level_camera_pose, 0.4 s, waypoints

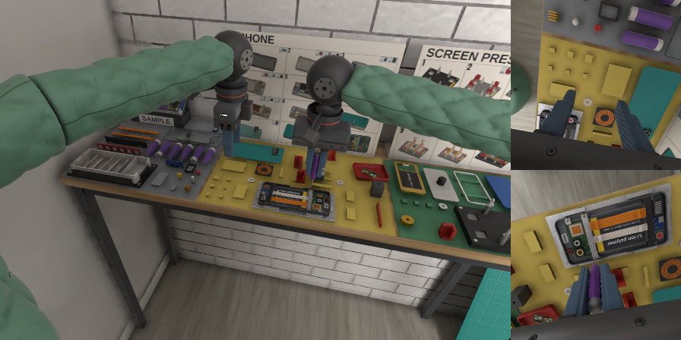R 145 411 531, 1 100 0, -97 1 24, 13. L -44 391 595, 0 100 0, 21 0 98, 51. Camera 488, 2 62 79, 100 -3 0
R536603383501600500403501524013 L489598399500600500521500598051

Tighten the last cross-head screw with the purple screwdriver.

R536605383501600500402501521000
